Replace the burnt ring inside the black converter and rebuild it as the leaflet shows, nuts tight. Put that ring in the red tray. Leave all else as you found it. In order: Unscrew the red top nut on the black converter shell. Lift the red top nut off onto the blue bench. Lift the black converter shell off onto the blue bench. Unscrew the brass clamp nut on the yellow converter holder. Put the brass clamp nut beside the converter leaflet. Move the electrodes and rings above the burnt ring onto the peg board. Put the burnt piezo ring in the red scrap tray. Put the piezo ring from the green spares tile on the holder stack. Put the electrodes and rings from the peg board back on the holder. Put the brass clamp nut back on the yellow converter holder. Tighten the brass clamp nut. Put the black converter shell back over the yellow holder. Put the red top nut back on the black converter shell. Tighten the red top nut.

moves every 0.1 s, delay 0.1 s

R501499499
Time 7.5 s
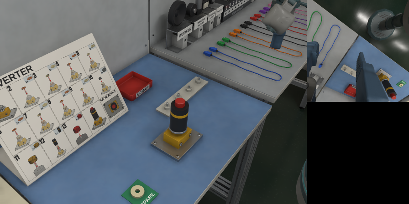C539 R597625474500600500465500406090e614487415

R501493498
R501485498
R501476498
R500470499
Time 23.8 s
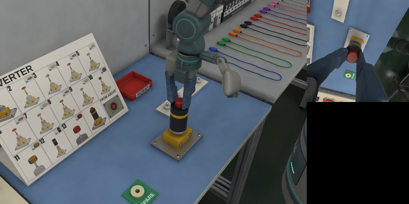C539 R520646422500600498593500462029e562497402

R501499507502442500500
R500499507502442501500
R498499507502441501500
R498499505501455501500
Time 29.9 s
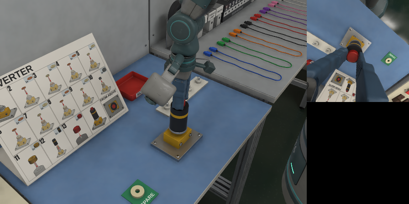C539 R516645420499600499486499401028e560498400

R509499501501442499500
R508499503502442499500
R508499504502442499500
R506499506502442500500
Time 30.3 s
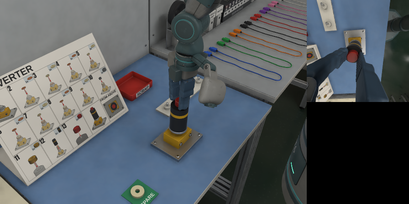C539 R519645421499600499568500427028e562497401

R505499507502442500500
R503499507502442500500
R501499508502442500500
R500499507502442501500
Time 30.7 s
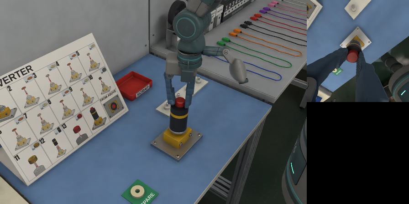C539 R521645424500600499600500506028e562497402

R498499507502442501500
R498499505501455501500
R499499502501479501500
R500499501501495501500
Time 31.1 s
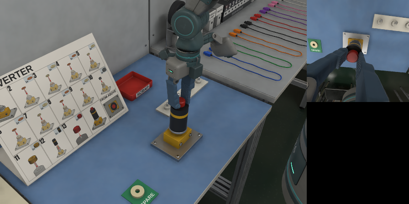C539 R520645426501600499570500571028e562498403

hold
hold
R501499500500501500516
hold
hold
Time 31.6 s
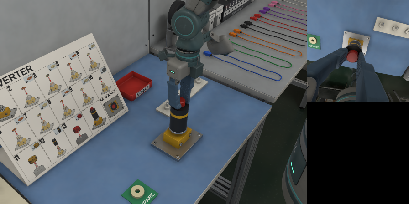C539 R520645426500600499569500572028e562498403

hold
hold
hold
R502499498500513501500
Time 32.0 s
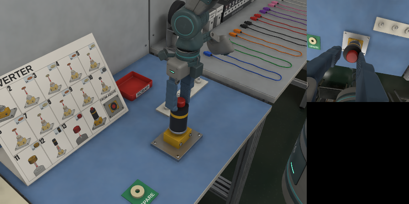C539 R520645426500600500570500572045e562498403

R505499496500536501500
R506498494500553500500
R504498492500558500500
R502499490500559500500
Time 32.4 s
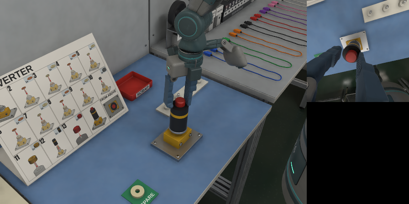C539 R521645424499600500599501511045e563497402

R500499490499559500500
R497499491499558500500
R496499492499558500500
R495499493500558500500
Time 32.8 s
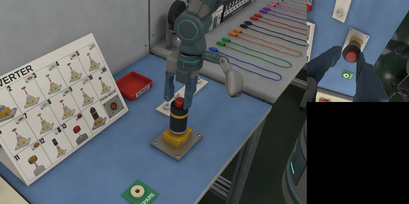C539 R520645421500600500571500430045e562497400

R493499495500558500500
R492499497499558501500
R492499499499558501500
R493498501500558501500
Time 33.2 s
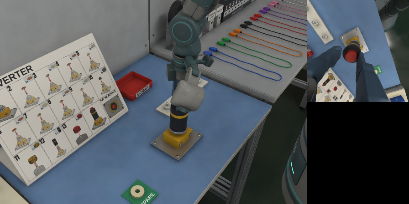C539 R517645419500600500491500400045e560498399

R493498502500558501500
R494499504500558501500
R495499506500558500500
R496499507500558500500
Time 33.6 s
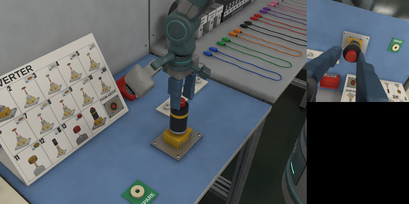C539 R514645421501600500417500444045e559499400

R497499508500558501500
R500499508500558501500
R503498508500558500500
R504498507501558500500
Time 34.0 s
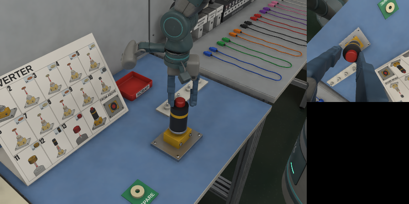C539 R513645425500600499404500529045e559500402

R505499507501558500500
R507499505501558500500
R508499504500558500500
R509499502500558500500
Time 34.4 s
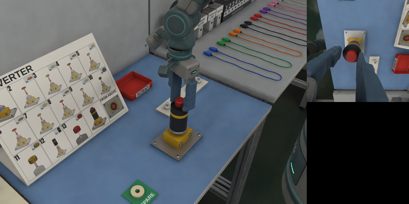C539 R515645428500600499462500592045e560499404

R509499499500558500500
R507498497501545500474
R504499497501522500500
R502499498500505499500
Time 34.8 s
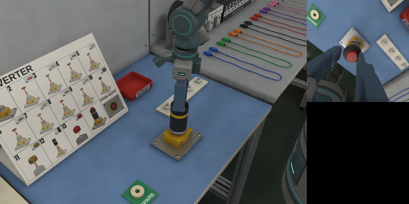C539 R518645427499600500525500597044e562498403

hold
R500499500
hold
R499499500499486501500
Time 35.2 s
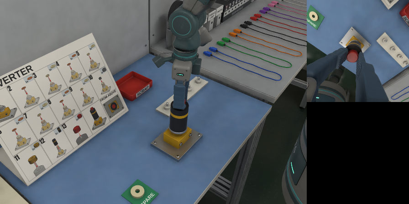C539 R518645427500600500524499597028e561499403

R496499500499463500500
R494499499500447500500
R493499497499442501500
R494499496499442501500
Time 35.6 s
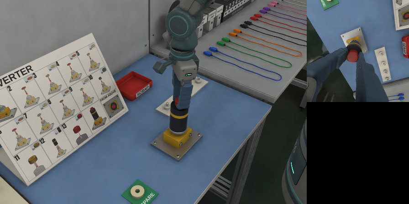C539 R516645427500600500456500590028e560499403

R495499494499442500500
R496499493500442500500
R498499492500442500500
R499499491499442500500
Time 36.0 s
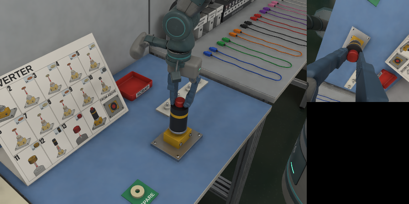C539 R514645425500600501403500523028e559499401

R501499491499442499500
R503499491499442499500
R505499492500442499500
R506499493500442499500
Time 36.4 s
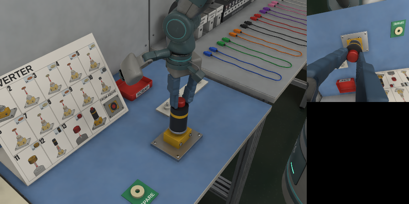C539 R514645422499600500421499439028e559499400

R507499494500442499500
R508499496500442499500
R509499497501442498500
R509499499501442499500
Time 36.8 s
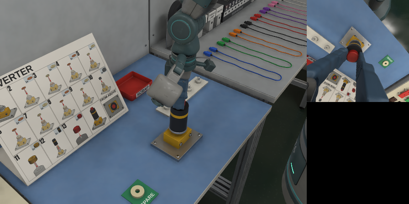C539 R517645420499600499497499400028e561498400

R509499501501442499500
R509499503501442499500
R508499504502442499500
R506499506502442499500
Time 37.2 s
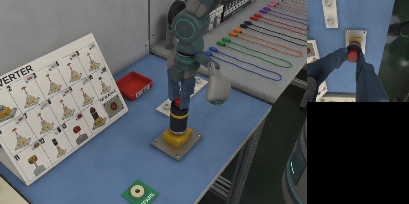C539 R520645421499600499576500435028e562497401

R505499507502442500500
R503499507502442500500
R501499508502442500500
R500499507501442501500
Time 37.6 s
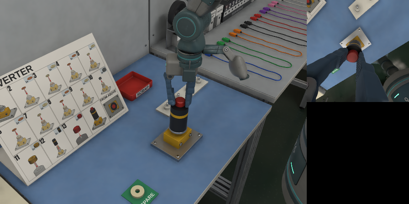C539 R521645424500600499599500517028e562497402

R498499507501442501500
R498499505501455501500
R499499502501479501500
R500499501501495501500
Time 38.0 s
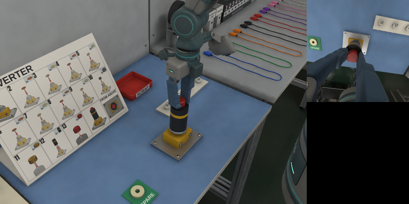C539 R520645426501600499570500572028e562498403

hold
hold
R501499500500501501516
hold
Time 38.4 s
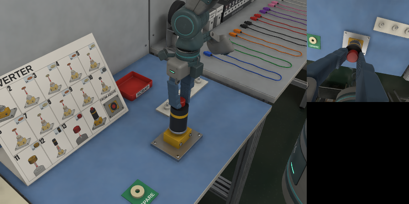C539 R520645426500600499569500572028e562498403

hold
R500498500500500500500
hold
R501499499
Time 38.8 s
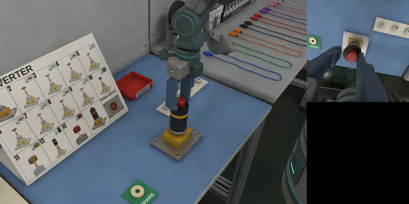C539 R520645427500600500569500572044e562498403

R503499498500512500500
R505499496500534500500
R506499494500550500500
R504499492500555500500
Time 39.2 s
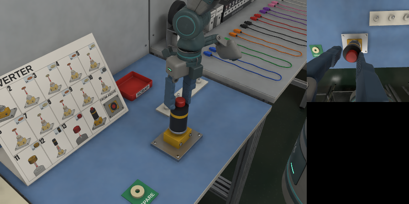C539 R521645425500600500594500535044e563497403

R502499491500555500500
R500499491500554500500
R498499492500554500500
R497499492500555501500
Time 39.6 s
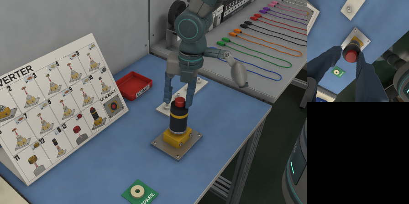C539 R521645422500600500589500455044e562497401

R496499493499555501500
R495498494499554501500
R493499496499554500500
R493499497499554500500
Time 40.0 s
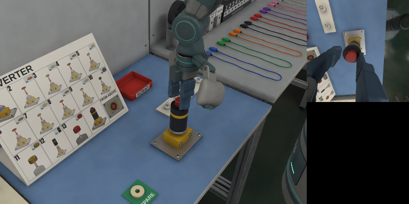C539 R518645420500600500527500404044e561497399

R493499499500554500500
R493498501500555501500
R494499503500555501500
R496499505500554501500
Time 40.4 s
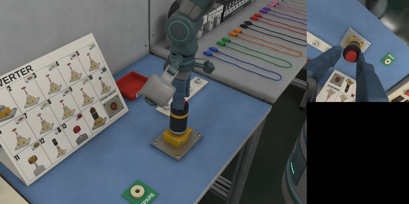C539 R515645420500600500447500415044e559498399

R497499505500542501474
R499499502500520500500
R501499500
hold
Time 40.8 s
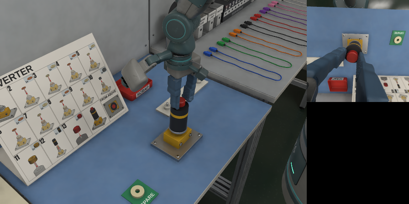C539 R514645422500600499419500442029e559499400

hold
hold
R501498498501487500500
R504498496501465500500
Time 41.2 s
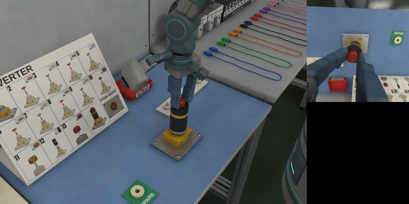C539 R514645421500600500424500435028e559499400

R505498496501450500500
R507498496500446500500
R507498498500446500500
R507498499500446499500
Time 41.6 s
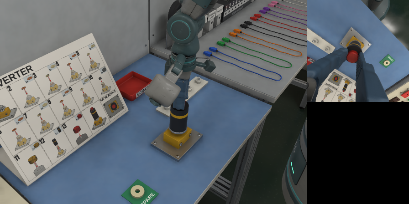C539 R517645420499600500492500400028e560498400

R507498500501446499500
R507498501501445500500
R506498503501445499500
R506498504501446499500
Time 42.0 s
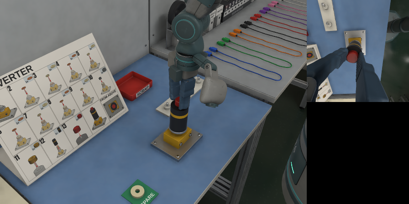C539 R520645421500600499568500427028e562497400

R505497505501446500500
R504497505501446500500
R502496506501446500500
R501497506501445500500
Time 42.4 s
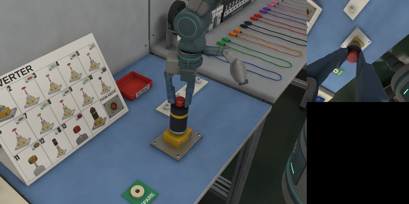C539 R521644424500600499600500500028e563497402

R500498506501445500500
R498499506501446500500
R498499504501458500500
R500498501501480500500
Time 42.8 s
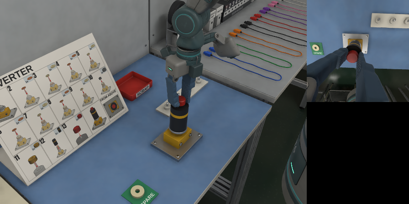C539 R520644426500600499572500569028e563497403

R501498499
hold
hold
R501494499
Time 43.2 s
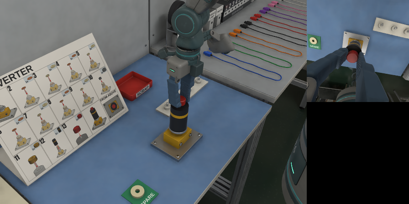C539 R520644426500600500569500572028e563497403

R500489499500502500500
R494489498500512500500
R486494497500525500500
R476503496500538500500
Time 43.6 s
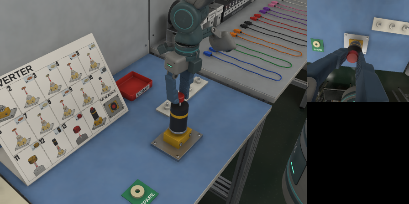C539 R517641426500600500582500557028e563496401

R469511495500547500500
R467516494499552501500
R468518493499554501500
R469519494500554501500
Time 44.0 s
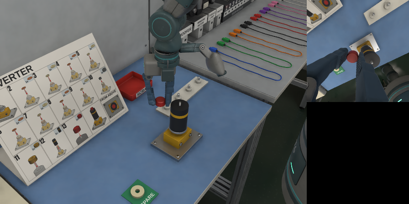C539 R503648424501600500599499485028e553505401

R469521494500554501500
R471523495500554502500
R472525495500554502500
R474526495500554501500
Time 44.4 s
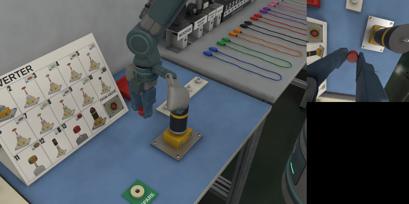C539 R489658421501600500556499417028e543517401

R475528495500554501500
R478530496500554502500
R481531497500554502500
R487532498500552501500
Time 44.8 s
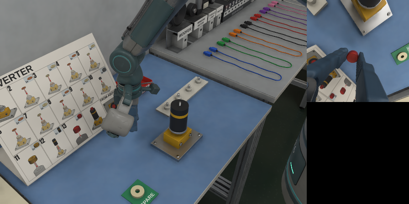C539 R479672420501600500477500403028e534531401

R492532498500547501500
R497526499501529502500
R500519500
R501511500500501501500
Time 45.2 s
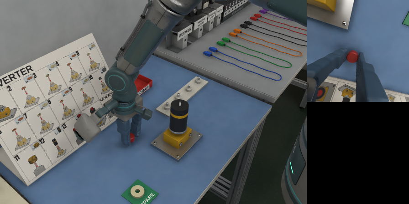C539 R477684419500600500437500422028e530541401

R501505500
R501501500
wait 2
R501499500500500500515
R501499500500500500503
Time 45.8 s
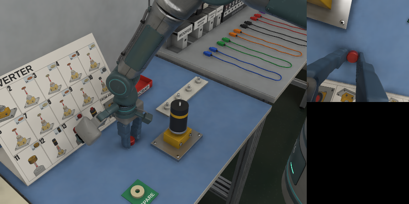C539 R477685419500600500437500422028e530542402

R500499499500500500516
R500498498
R500492498
R500482499
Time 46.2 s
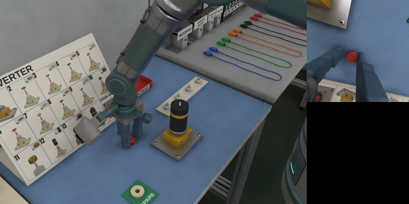C539 R477685419500600499437500422044e530542401

R502467499500502500522
R505451499500506500500
R509440500500509500500
R516438500500510500500
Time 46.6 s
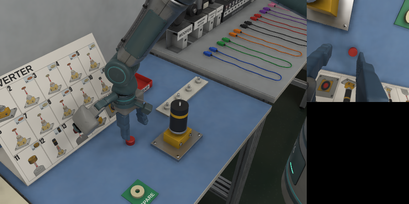C539 R478669419499600500433499426066e536526399

R525441501500510499500
R534446501500510499500
R544456501500510499500
R554468501500510499500
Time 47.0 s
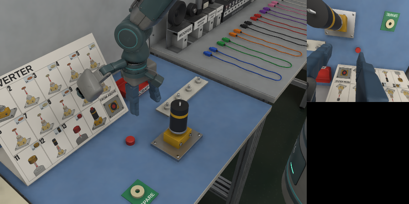C539 R489645419499600500422499437066e551505397

R553484501500509499500
R544502502499508499500
R528517501499505499500
R512524500500502499500
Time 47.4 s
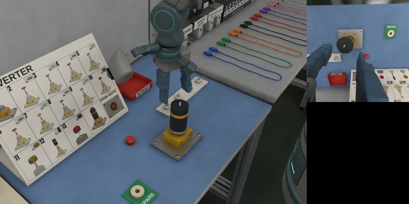C539 R509641420499600500415499448066e559498398

R503523499
R501520499
R502513500
R504505501
